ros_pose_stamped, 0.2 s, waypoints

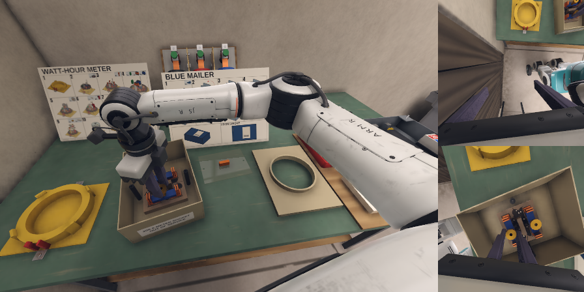R 442 42 78, 0 0 -100, 87 -50 0, 28. L 139 506 413, 0 0 -100, 0 -100 0, 128. Base. Head -20 44. Camera 147 -28 489, 68 -25 -69, -34 -94 0
right_pose: {position: {x: 0.4422, y: 0.0425, z: 0.0776}, orientation: {x: -0.865, y: -0.502, z: 0.000, w: 0.000}}
right_gripper: {position: 0.0283}
left_pose: {position: {x: 0.1385, y: 0.5065, z: 0.4125}, orientation: {x: -1.000, y: 0.000, z: 0.000, w: 0.000}}
left_gripper: {position: 0.1280}
base: {forward: 0.0000, left: 0.0000, turn_left: 0.000}
head: {pan: -0.350, tilt: 0.768}

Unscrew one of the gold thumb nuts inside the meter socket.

right_pose: {position: {x: 0.4421, y: 0.0425, z: 0.0774}, orientation: {x: -0.930, y: -0.369, z: 0.000, w: 0.000}}
right_gripper: {position: 0.0433}
